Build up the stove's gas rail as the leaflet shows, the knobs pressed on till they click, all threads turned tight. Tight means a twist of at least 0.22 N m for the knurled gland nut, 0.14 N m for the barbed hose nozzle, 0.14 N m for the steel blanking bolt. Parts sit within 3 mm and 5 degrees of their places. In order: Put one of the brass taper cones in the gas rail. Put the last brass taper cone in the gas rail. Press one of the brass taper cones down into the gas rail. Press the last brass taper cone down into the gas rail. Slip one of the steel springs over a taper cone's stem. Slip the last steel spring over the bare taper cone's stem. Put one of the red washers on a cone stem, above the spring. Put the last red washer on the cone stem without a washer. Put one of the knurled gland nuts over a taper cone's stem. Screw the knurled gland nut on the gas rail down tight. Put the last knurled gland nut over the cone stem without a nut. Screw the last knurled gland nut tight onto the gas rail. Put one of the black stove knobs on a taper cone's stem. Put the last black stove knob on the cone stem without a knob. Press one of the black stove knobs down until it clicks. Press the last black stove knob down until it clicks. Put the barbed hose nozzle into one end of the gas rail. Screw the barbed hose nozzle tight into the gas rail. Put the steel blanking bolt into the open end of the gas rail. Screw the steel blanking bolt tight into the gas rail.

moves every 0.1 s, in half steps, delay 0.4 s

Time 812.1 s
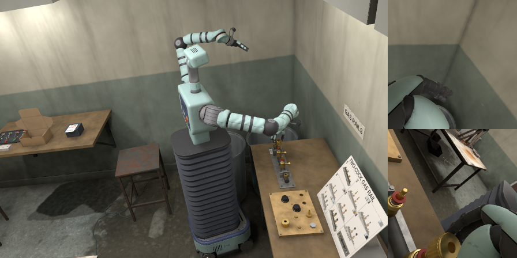C532 R590786645500600501410500456031t512517604i518561605m503561605e568729599 L564671756576553463480464409081t513510603i518411604m503411605e455650772

R498496499500456500500
R498496499500482500500t504526492
hold
hold
hold
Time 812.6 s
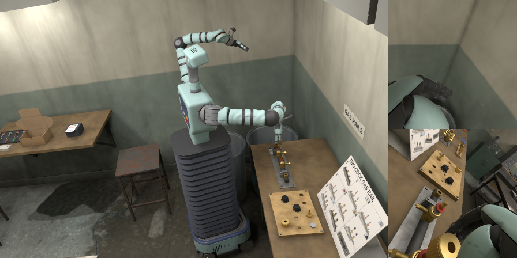C532 R590786645500600500470500405031t512517604i518561605m503561605e571718605 L564671756576553463480464409081t513510603i518411604m503411605e455649772

hold
hold
R495498496
hold
hold
hold
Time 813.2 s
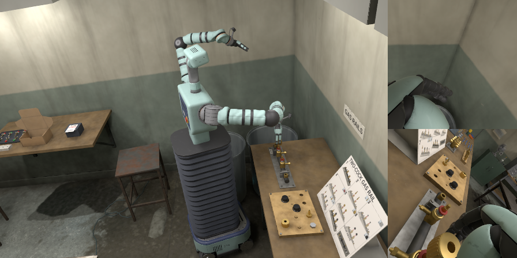C532 R591786645500600500474500403031t513517604i518561605m503561605e571718604 L564671756576553463480464409081t513510603i518411604m503411605e455649772

R498506499
R500514500
R498516499
R498516499
R497516500
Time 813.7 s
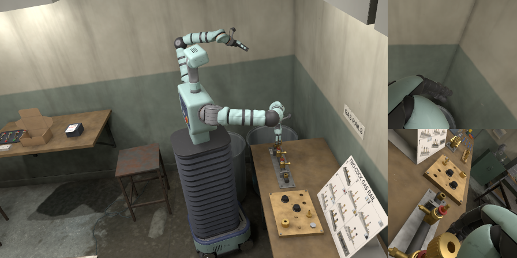C532 R590786644500600500474500403031t513517604i518561605m503561605e571718604 L564670756576553463480464409081t513510603i518411604m503411605e455649772

R496516499
R497516497
R498516499
R498518499
R498520499
